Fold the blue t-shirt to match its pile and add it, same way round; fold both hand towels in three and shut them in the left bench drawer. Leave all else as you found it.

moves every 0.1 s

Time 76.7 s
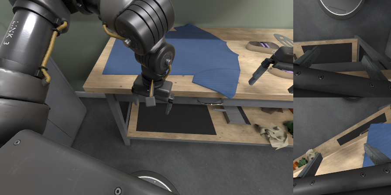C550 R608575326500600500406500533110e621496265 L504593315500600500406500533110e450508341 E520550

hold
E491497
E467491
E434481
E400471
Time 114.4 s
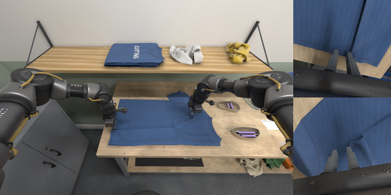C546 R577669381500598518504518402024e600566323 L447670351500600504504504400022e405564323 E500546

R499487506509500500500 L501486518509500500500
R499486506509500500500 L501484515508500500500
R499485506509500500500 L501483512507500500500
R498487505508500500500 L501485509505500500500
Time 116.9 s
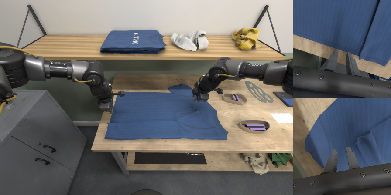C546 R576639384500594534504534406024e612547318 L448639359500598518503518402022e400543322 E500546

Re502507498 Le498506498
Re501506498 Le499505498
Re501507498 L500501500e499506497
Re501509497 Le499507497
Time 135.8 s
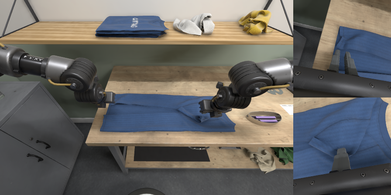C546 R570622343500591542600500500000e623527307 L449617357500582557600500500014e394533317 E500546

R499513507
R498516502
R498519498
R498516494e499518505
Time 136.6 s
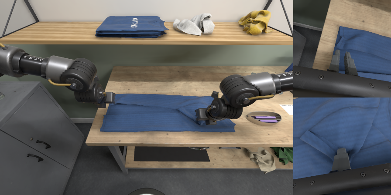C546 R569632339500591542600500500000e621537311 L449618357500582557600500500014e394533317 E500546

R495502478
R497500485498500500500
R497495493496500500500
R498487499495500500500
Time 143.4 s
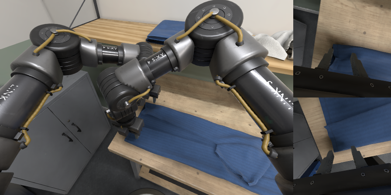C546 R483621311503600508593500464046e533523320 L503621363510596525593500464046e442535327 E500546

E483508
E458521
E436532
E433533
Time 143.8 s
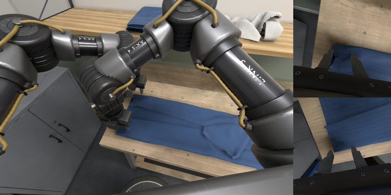C551 R469619308502600508598500480046e517522325 L480619362505596526598500480046e426533317 E490551

E452524
hold
hold
hold
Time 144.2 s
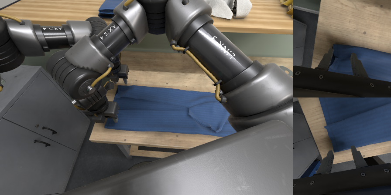C554 R460618304501600508600500493046e505521328 L464618360502596526600500493046e416532307 E483554

hold
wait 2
R498502500500500499500 L498502500
R495505500499500498500 L496505499499500498500
R493509501499500497500 L494510499499500497500
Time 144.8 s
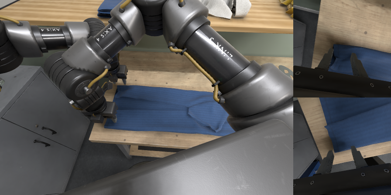C554 R459620304503600508600498493046e503521327 L463619360504597526600498493046e415533307 E483554

R492512501498500496500 L493512499500500496500
R493513500498500496500 L493514498500500496500
R495513500498500496500 L496513498500500495500
R497513500499500496500 L498513499499500496500
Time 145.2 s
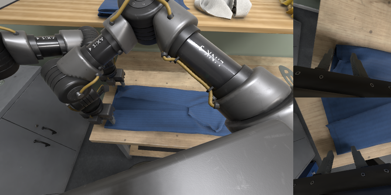C554 R456625305509600505599492493046e499526325 L461625359510596526599492493046e409538306 E483554

R499514500499500497500 L500513500500500497500
R500514500 L500514500500500498500
R501514500 L500514499
R501512500 L500511500
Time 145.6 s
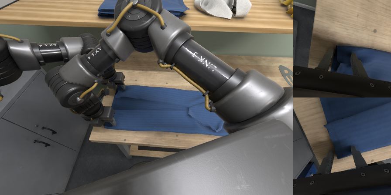C554 R456631305511599504599490493046e497531324 L461631359512596525599490493046e407542306 E483554

R501509500 L501508500
L501505500
R500501500
hold
hold
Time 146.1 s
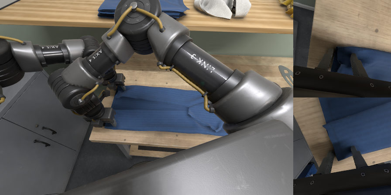C554 R456632305510599505599490493046e497532325 L461632359511596526599490493046e407544307 E483554

R502501500500500499497 L502502500500500500497
R503501500 L503502500
R504501500 L504502500
R504501500500500500497 L505502500499500499497
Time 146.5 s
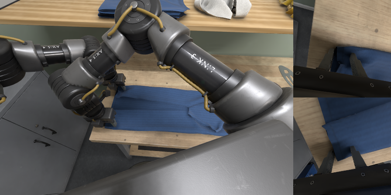C554 R457632305511599505599490493044e497532325 L461632359511596526599491493043e408544307 E483554

R505501500 L506502499
R505501500500500500497 L506502499500500499497
R505501500 L507502499
R505501500500500500497 L506502500500501499497
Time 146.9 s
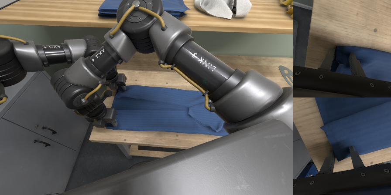C554 R458632305510599505599490493038e498532326 L462632359511596526599490493038e409544307 E483554

R505501500 L506502500
R504501500500500500497 L506502500499500499497
hold
R501501501500500500497 L503501500500500500497
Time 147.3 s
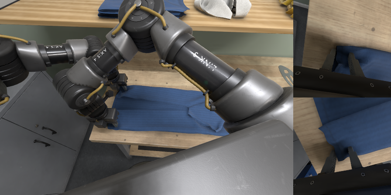C554 R460633304511599505599490493032e499532326 L464632359511596525599490493034e410544308 E483554

hold
R500501501500500500497 L500501501500500500497
hold
R499501501500500500497 L499502501500500500497
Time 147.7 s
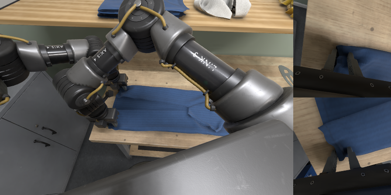C554 R460632305511599504599489493027e498532326 L464632359512596525599490493029e410544308 E483554

hold
R499501500500500500497 L499501500500500500497
R499501500500501500490 L499501500500500500490
R500501500500501501490 L500502501500500500490
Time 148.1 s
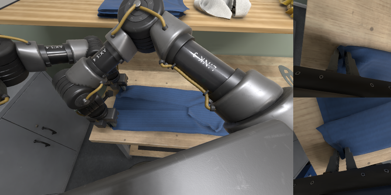C554 R460632304512599504599489493015e498532326 L464632359512596525599489493017e409544307 E483554

R501501500500500501492 L500502501500500500491
R501501501500500500494 L501502500500500501493
R501502501500500500500 L501502500
R502501500 L502502500
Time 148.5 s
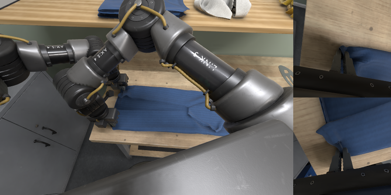C554 R460632304511599504599489492006e499532327 L465632359512596525599490493008e410544308 E483554

R502501500 L502502501
hold
hold
L501502500
hold
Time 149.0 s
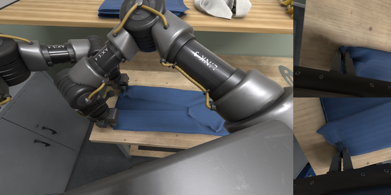C554 R461632304511599504599489492006e499532327 L466632359512596525599490493008e411544308 E483554

R501500500 L501501500
R504495500 L503496500
R508489500501500501500 L507490499
R513481499502500501500e510481503 L512482499501500501495
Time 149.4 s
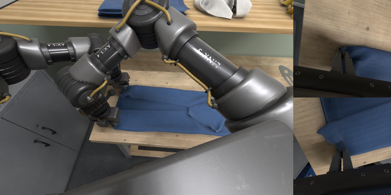C554 R463629304510599505599490492006e501530327 L467629358511596525599490493006e412543308 E483554

R517476497503499501490e512476502 L516476498502500501500
R519474496502499501500e514476503 L518474496502500501500
R521475496502500501500 L519475496502500501500
R522476496502500501500 L521476497502500502500
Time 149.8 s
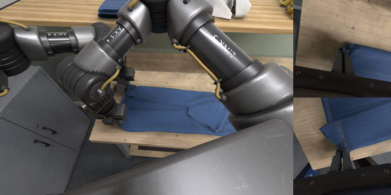C554 R471619303508599509599492493005e506521329 L475619357510595528599492492004e417536308 E483554

R523478496502500501500 L523478496503499502500
R524478496501500501500 L525478496503499502500
R525479496501500501500 L526480495503500501500
R527482496501500502500 L527481496502500502500
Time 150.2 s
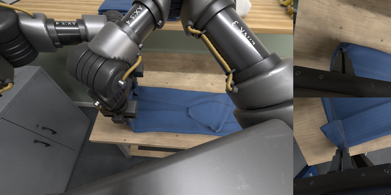C554 R481610301506599512600495493005e514513331 L485610355507594532600495493004e426530309 E483554

R527484497502500502500 L527484496501500503500
R528486497501500502500 L528485497501500503500
R528487497501500502500 L528488496501500503500
R524490497501500502500 L524490497502500502500e529489496
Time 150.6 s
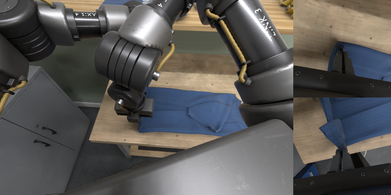C554 R493604300502599514600499493005e524506332 L497604354503594533600499493004e439525308 E483554

R517493498 L518493497501500502500e523489495
R508497498500500501500 L509496499e513492496
Le504496498
hold
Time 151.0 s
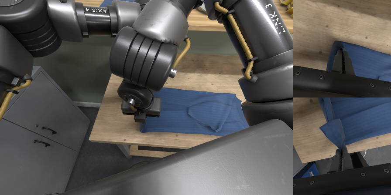C554 R496603300501599514600500493005e527504333 L500603354502594534600500493004e445522307 E483554

hold
hold
hold
L500500499
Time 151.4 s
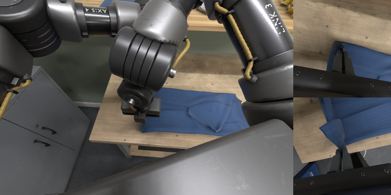C554 R496603300501599514600500493005e527504333 L500603354502594534600500493004e445522307 E483554

L498500500 B500500499
R499500500 B500500497
R498500500500499500500 L498500500 B500500495
L498500499500499500500 B500500493
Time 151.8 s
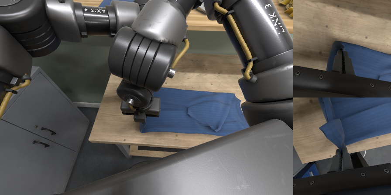C554 R496603300501599514600500493005e527504333 L500603354502594534600500493004e445522307 E483554

R498500499500499500500 L496500499 B500500492
R497499499500499500500 L495500500500499500500 B500500490
R495499499500499500500 L493500500500499500500 B500500489
R495500500500498500500 L491500499500498500500 B500500487
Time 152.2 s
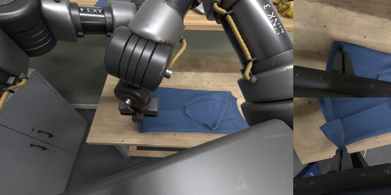C554 R494602300501599514600500495005e526504332 L497603354502594534600500495004e442522307 E483554

R494500499500498500500e497498498 L490500499500497500500 B500500486
R494500499500497500500e496498497 L489500499 B500500485
R493500499500497500500e495499497 L487499499500498500500 B500500483
R491500498500497500500 L486499499500497500500 B500500482
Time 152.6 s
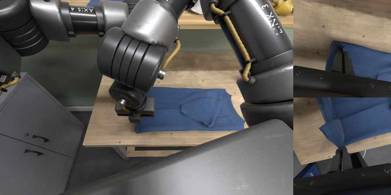C554 R491603300501599514600500499005e524504331 L492603353501594534600500498004e438521307 E483554

R491500498500497501500 L485500499500496500500 B500500481
R490500498500497501500 L484500499500496500500 B500500480
R490500498500496500500 L483500498500496500500 B500500479
R489499498500496500500 L482500497500496500500 B500500477
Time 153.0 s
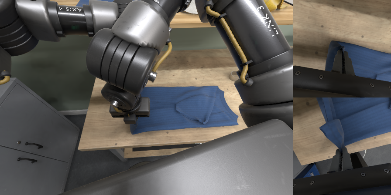C554 R487603299500599514600500504005e521504330 L485603353499594534600500504004e432521306 E483554

R489499497500496500500 L481500497500496501500 B500500477
R488500497500496500500 L480499497500496501500 B500500476
R488500497500495500500 L479500496500496500500 B500500476
R487500497500495501500 L478500496500495500500 B500500475
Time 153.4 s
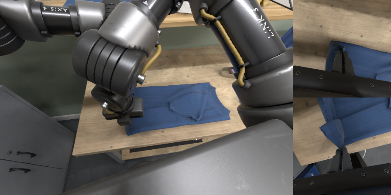C554 R482603297499599514599500510005e517505329 L477603351497594534599500510004e426521306 E483554

R487500496500495501500 L478500495500495500500 B500500475
R487500496500495500500 L478500494500495500500 B500500475
R487500495500495500500 L477500494500495500500 B500500475
R487500495500495500500 L478500494500495500500 B500500475
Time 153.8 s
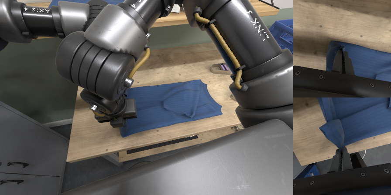C554 R477603296498599514598500517005e514505327 L467603349494594534598500517004e418521304 E483554

R487500495500495500500 L478500494500495500500 B500500475
R487500495500495500500 L478500493500495501500e484496495 B500500475
R487499494500495501500 L478500492500495501500e484495494 B500500475
R487499494500495501500 L479499492499495500500 B500500476
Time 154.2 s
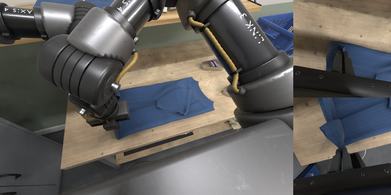C554 R471603293496599513597500525005e510506324 L458603346491594534597500525004e411519302 E483554

R488500494500495500500 L478499492499495500500 B500500477
R488500494500496500500 L478500492500495500500 B500500477
R488500494500496500500 L479501492500496500500 B500500478
R488500494500496500500 L481500491500496500500 B500500479
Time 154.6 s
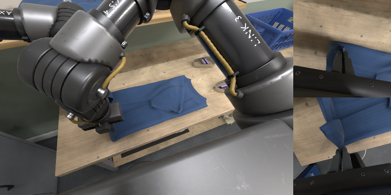C554 R466603291496599513595500531005e507506322 L450603342490594533595500531004e404519299 E483554

R489500494500495500500 L482500491500496500500 B500500480
R490499494500495501500 L483500492500496501500 B500500481
R491499495500496501500 L483500492500496501500 B500500482
R491500495500496500500 L484499492500496500500 B500500484
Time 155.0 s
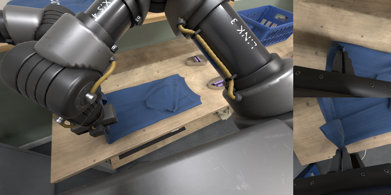C554 R462602289495599513593500537005e504507320 L442603339487594532593500537004e398519297 E483554

R491500494500497500500 L485500492500496500500 B500500485
R492500494500497500500 L486500493500496500500 B500500486
R493500495500497500500 L487500493499497500500 B500500488
R494500496500497500500 L489499494499497500500 B500500490
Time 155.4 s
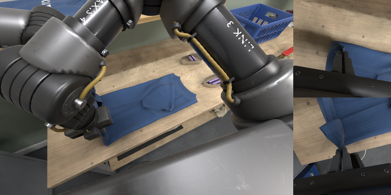C554 R459603286494599513591500541005e501507317 L437603336486594531591500541004e394519295 E483554

R494500496500497500500 L490500494 B500500491
R495500496 L491500494500498500500 B500500492
R496500497500498500500 L493500495500498500500 B500500494
R497499497 L494499496 B500500496
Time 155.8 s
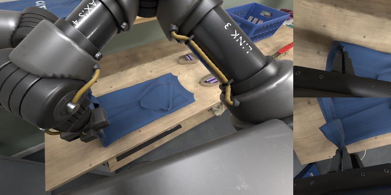C554 R457603285494599513590500544005e500507316 L433603334485594531590500544004e391519293 E483554

R497499498 L495500497500499500500
R498500498500499500500 L496500498500499500500
R498500498 L497500498
L498500498500499500500
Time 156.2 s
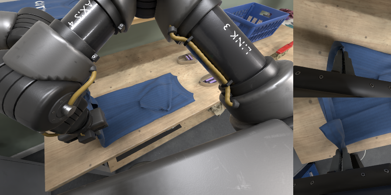C554 R456603284494599513589499545005e499507315 L432603333485594530589500545004e389519292 E483554

hold
R500500500
hold
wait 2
R506498503 L506498502e508491501
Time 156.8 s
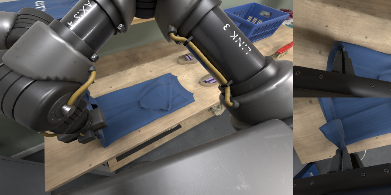C554 R456603284494599513589499545005e499507315 L432603332485594530589500545004e389519292 E483554

R514495506 L514495505e518483503
R524493510500499500500 L522492510e528476505
R530492513 L529491512500499500500e536473505
R532492515500499500500 L531491514e539477506
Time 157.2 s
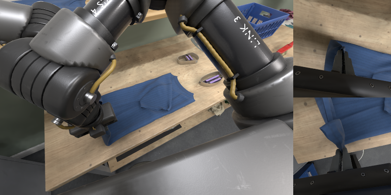C554 R464600288494599513589500546005e506505320 L440600336485594530589500546004e400510294 E483554

R532494515 L531493514e536486507
R531496515499499500500 L530495514500500500500e538488506
R530498515 L529497515500500501500e539490506
R531498516499500501500 L531498516e538496507
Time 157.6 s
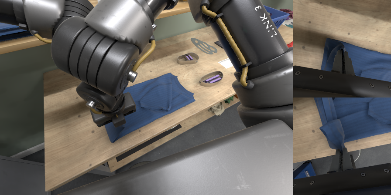C554 R477598295493599512588500547005e519503328 L452598342484594530589501546004e416504297 E483554

R532498516 L532498515500500501500
R532499516500500501500 L532499515499500502500
R530499515500500501500 L530499515
R524500512499500501500 L525500512
